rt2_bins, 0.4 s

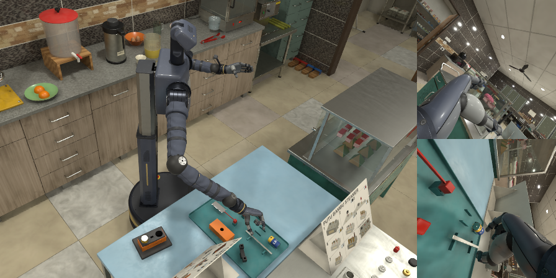R 496 -642 861, 34 -61 -71, 89 45 4, 33, tips 15 13 124, 15 79 125, 6 43 74, -10 41 65, -22 39 60. L 462 313 1170, 50 -86 8, -80 -50 -33, 96, tips 15 12 123, 21 -106 124, 4 -106 125, -13 -107 122, -28 -104 102. Base. Camera 116 -1612 2308, 7 74 -67, 100 -1 9

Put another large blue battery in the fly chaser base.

0 168 129 122 128 135 172 168 128 128 128 128 128 128 128 128 128 128 128 128 128 128 128 128 128 128 128 128 128 0 128 128 128 128 128 128 128 128 128 128 128 128 128 128 128 128 128 128
